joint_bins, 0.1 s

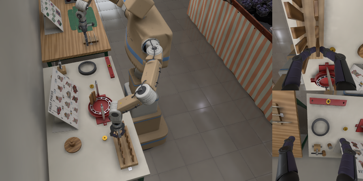R joints 120 44 -130 107 -67 15 58, 380 -349 314, 0 0 -100, 0 100 0, 126, tips 0 -74 146, 0 74 147. L joints 82 66 -115 85 -57 -1 -71, 331 506 144, 0 0 -100, 100 -1 0, 5, tips 0 12 146, 0 -9 146. Torso joints 659. Base. Camera 456 1266 1537, -20 -61 -77, -96 29 1

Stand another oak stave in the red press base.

128 128 128 128 128 128 128 255 128 128 128 128 128 128 134 125 128 133 122 128 135 0 128 127 128 128 128 128 128 128 128 128
